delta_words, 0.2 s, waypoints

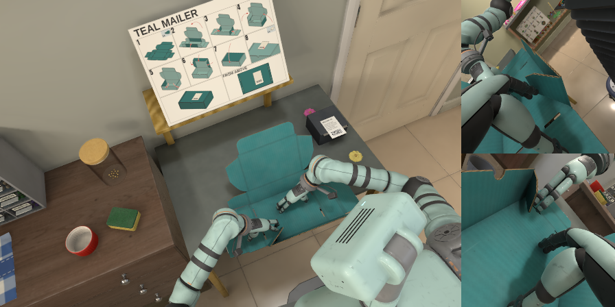R 91 1103 474, -3 100 -1, -94 -3 -34, 81, tips 13 -10 102, 18 90 104, 4 90 105. L -21 1081 367, 4 100 2, -94 5 -34, 81, tips 13 10 103, 18 -88 105, 3 -92 105. Base. Camera 1876, -10 84 54, 99 12 0

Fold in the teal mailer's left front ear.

R right 1 down 8 away 1 tipright 1 close 9t500505501i500500501m499487501 L right 15 down 6 near 8 tipaway 0t500500500i500498499m500501501 B500500500
